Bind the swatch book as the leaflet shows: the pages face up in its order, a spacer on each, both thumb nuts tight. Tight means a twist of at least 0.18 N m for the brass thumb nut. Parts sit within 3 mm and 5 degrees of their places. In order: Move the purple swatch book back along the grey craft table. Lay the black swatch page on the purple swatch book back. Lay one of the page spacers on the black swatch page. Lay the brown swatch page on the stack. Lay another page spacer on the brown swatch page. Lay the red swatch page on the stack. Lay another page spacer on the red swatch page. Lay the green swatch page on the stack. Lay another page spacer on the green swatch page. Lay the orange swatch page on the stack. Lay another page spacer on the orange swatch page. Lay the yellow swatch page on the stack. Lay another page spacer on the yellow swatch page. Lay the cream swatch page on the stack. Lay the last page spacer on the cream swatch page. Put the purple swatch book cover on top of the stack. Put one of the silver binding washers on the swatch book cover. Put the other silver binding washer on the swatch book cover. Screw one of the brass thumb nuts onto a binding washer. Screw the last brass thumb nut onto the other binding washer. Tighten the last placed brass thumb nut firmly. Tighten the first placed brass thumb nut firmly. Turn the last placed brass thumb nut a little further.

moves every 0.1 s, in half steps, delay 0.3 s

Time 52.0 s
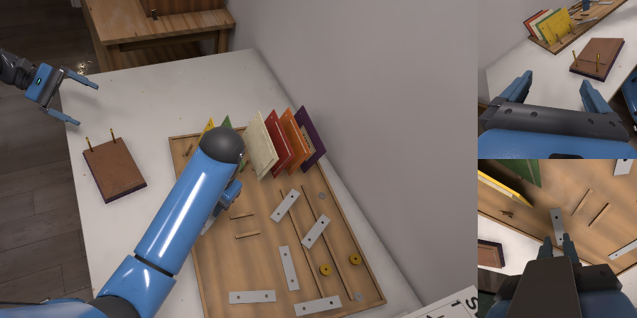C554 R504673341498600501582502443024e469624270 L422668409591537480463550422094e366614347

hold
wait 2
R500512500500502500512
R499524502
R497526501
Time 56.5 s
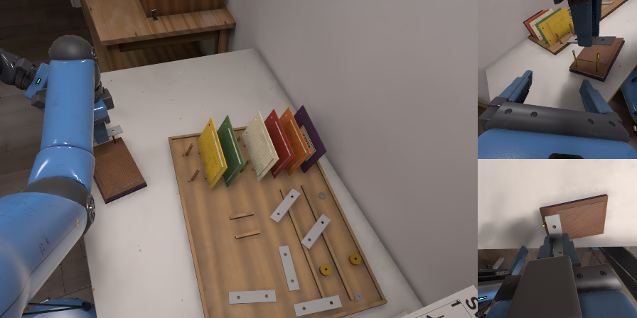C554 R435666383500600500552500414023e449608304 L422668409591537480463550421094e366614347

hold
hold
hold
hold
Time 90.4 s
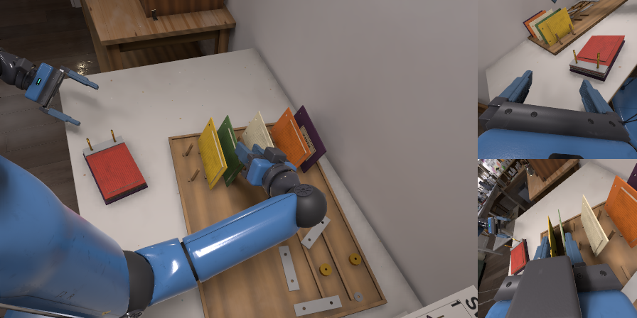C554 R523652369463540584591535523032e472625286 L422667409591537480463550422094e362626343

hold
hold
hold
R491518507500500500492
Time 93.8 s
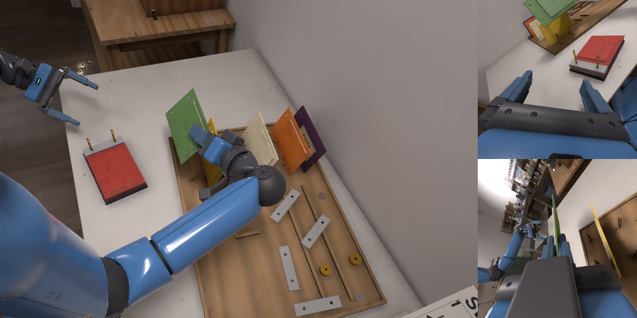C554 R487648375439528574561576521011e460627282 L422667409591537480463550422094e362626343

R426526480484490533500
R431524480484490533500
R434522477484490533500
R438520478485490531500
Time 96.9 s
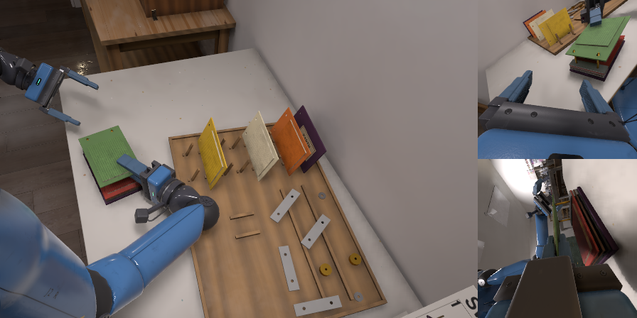C554 R450669368417505556502600495011e456627279 L422667409591537480463550422094e362626343

hold
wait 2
R500508500489500494500
R499518502481500489500
R499522504479500488500
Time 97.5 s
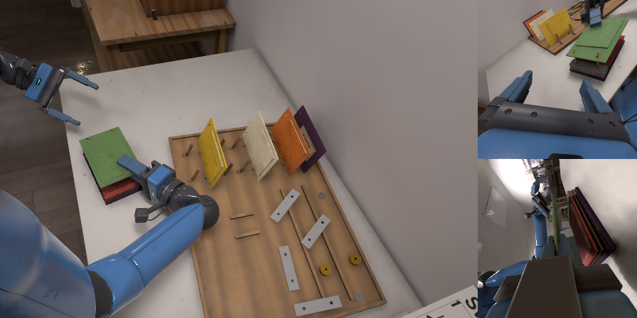C554 R450669368417505556503600495011e456627279 L422667409591537480463550422094e362626343

R499520504481502489500
R499510502490500492500
hold
hold
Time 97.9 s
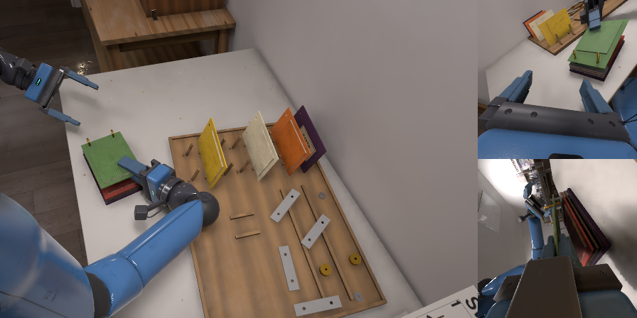C554 R450672368418515555508599485011e456627279 L422667409591537480463550422094e362626343

R500500500498502499500
hold
hold
R500502500500500500514
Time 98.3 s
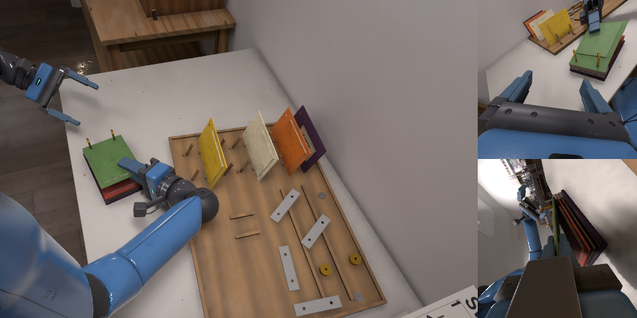C554 R449673369418519554511598481011e455627278 L422667409591537480463550422094e362626343

hold
hold
hold
R501498496
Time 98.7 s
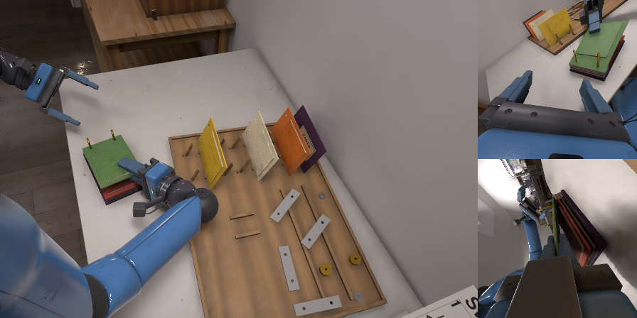C554 R449673369418519554511598481011e455627278 L422667409591537480463550422094e362626343

R512498477
R527500454
R535500442
R535500442499498497500
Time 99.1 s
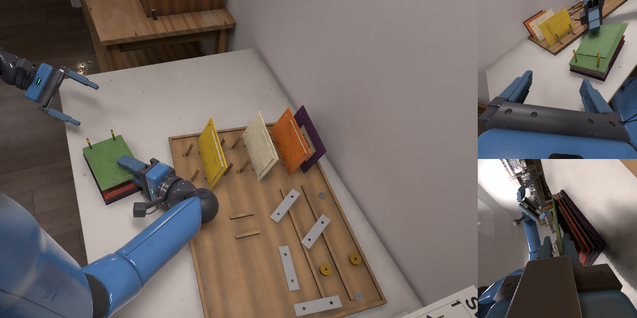C554 R450673368418520554511598481025e454627277 L422667409591537480463550422094e362626343

R536500453496496488500
R537500468493492476500
R541500479494488468500
R550498484493488466500
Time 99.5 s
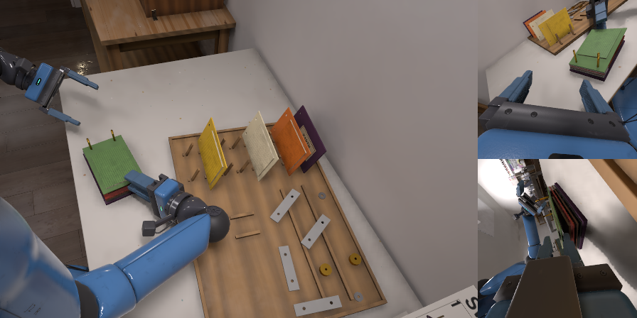C554 R456673357418521554512597481025e452627275 L422667409591537480463550422094e362626343

R556494486491490465500
R562494486491490465500
R567494485492490463500
R569496484494488464500
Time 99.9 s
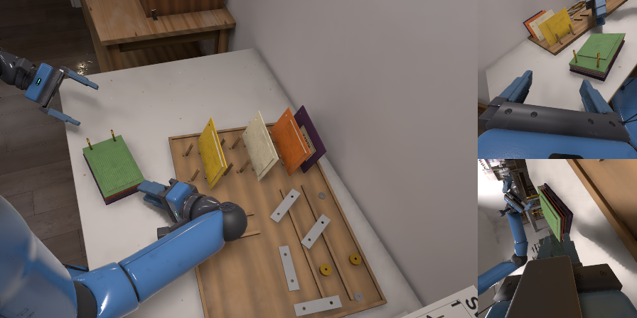C554 R466673351422541547534591478025e452627276 L422667409591537480463550422094e362626343

R572500483493488466500
R575504480493490466500
R580506477494490464500
R582506472494488464500
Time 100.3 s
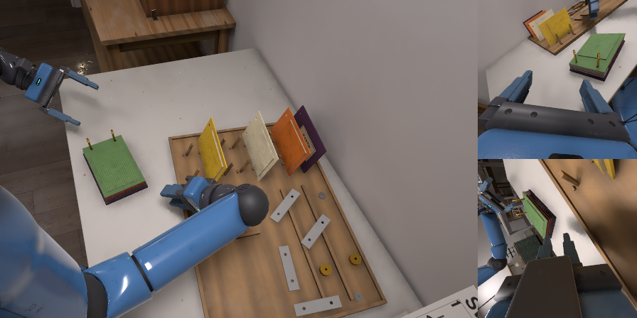C554 R481672348433563538559577476025e456627279 L422667409591537480463550422094e362626343

R586506467493486466500
R590506462493484466500
R593506454491482465500
R595504447490482469500
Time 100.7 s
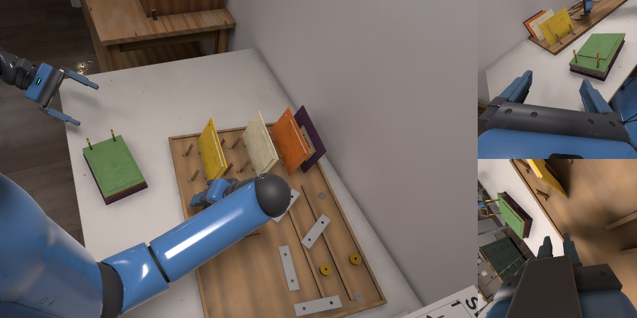C554 R501673342452583529581554480025e462627283 L422667409591537480463550422094e362626343

R597500441489480471500
R594498438487478470500
R590496438487478470500
R585492441487478472500
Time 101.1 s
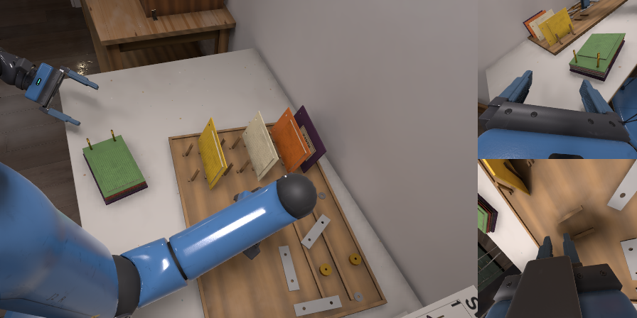C554 R522674331470594518594532489025e469626285 L422667409591537480463550422094e362626343

R571492449487476472500
R558494461486478474500
R536506475490484481500
R517516489495490490500
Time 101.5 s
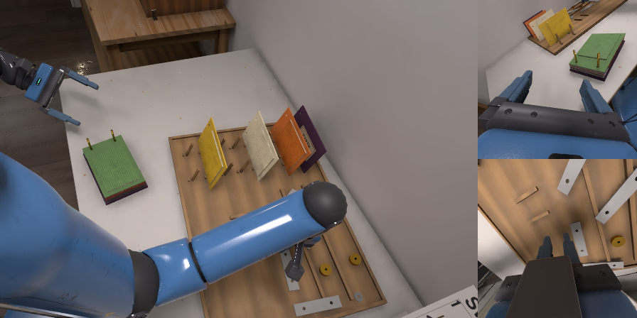C554 R539673319487599507599513501025e473625286 L422667409591537480463550422094e362626343

R504514495
hold
hold
hold
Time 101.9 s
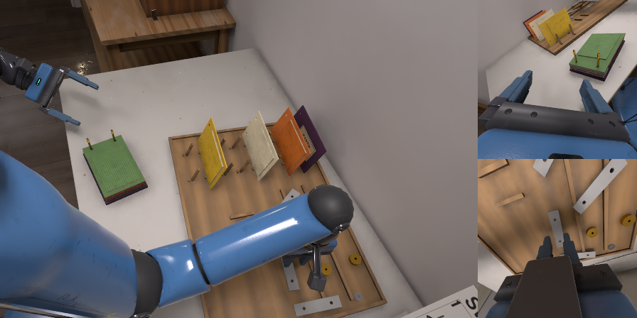C554 R548674313501600499599500514025e473625285 L422667409591537480463550422094e362626343

R501512498500498500511
R499522496502496501500
R499524496
R501522496502500501500
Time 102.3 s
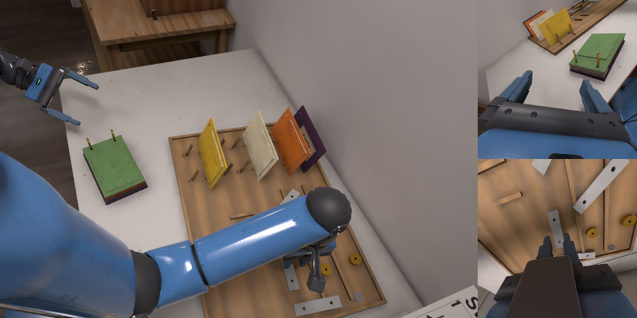C554 R548676312501600498599499514025e473625285 L422667409591537480463550422094e362626343

R501522498
R500522500
R500520500
R500518500
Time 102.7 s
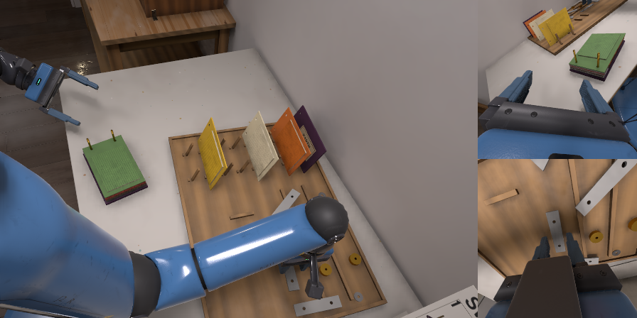C554 R548681312500600500599500515036e473625285 L422667409591537480463550422094e362626343

R500512500
hold
hold
hold
